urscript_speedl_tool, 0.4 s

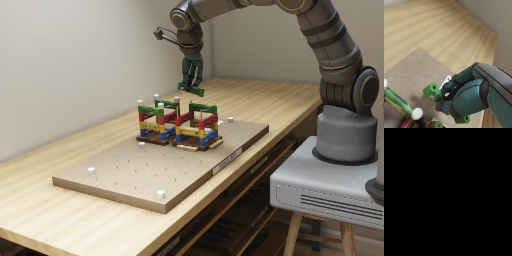R -24 264 1200, -27 96 -5, 51 19 84, 7, tips 12 30 105, 19 49 106, 2 50 105. Base. Camera 1230, -1 31 95, 100 5 0

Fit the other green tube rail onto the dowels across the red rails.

speedl(in_tool([-0.093, -0.163, 0.018, -0.09, -0.36, -0.03]), a=5)
rq_move(255)
set_thumb([0.000, 0.000, 0.000])
set_index([0.000, 0.000, 0.000])
set_middle([0.000, 0.000, 0.000])
set_base([0.000, 0.000, 0.000])
